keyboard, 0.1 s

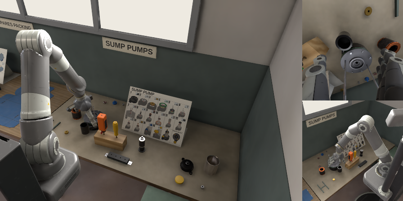R -374 907 1046, 4 98 20, -65 -12 75, 152, tips 0 -93 176, 30 91 178, 0 91 178, -30 91 178. Base. Camera 1029, 3 59 81, 100 -4 0

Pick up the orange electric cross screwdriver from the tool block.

> r3 x14 thumb 0 4 1 index 0 -4 0 middle 0 -4 0 ring 0 -3 0
